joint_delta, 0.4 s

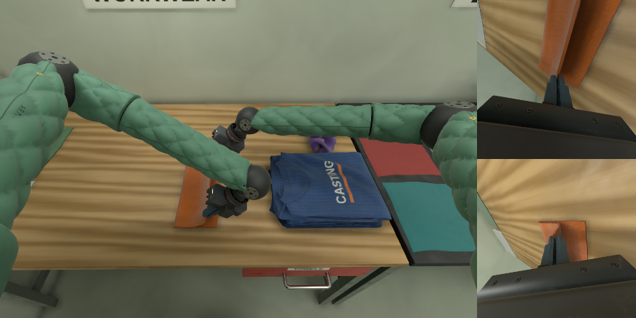R joints 74 30 -98 99 91 -40 -119, 729 94 861, -1 63 -77, 1 -77 -63, 3. L joints 86 20 -121 123 80 -104 107, 490 92 861, 0 64 -77, 0 -77 -64, 3. Torso joints 746. Base. Head 0 48. Camera 144 -1 1503, 66 0 -75, 0 -100 0

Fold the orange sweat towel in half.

R436534535486575558375497 L501419449438544488521498 B500500500
